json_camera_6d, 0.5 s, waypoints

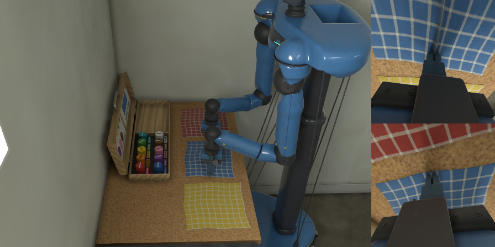R 125 94 2066, -2 80 60, 100 4 -3, 2. L 115 225 1892, -2 80 60, 100 4 -2, 2. Base. Camera 2154, 1 -80 -60
{"right": {"position": [0.125, 0.094, 2.066], "rotation": [0.048, -0.602, 0.797, 0.999, 0.043, -0.028], "gripper": 0.002}, "left": {"position": [0.115, 0.225, 1.892], "rotation": [0.042, -0.600, 0.799, 0.999, 0.038, -0.024], "gripper": 0.002}, "base": [0.000, 0.000, 0.000]}

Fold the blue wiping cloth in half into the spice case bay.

{"right": {"position": [0.122, 0.058, 2.039], "rotation": [0.049, -0.601, 0.798, 0.985, 0.160, 0.060], "gripper": 0.000}, "left": {"position": [0.113, 0.190, 1.864], "rotation": [0.042, -0.598, 0.800, 0.986, 0.155, 0.063], "gripper": 0.000}, "base": [0.000, 0.000, 0.000]}
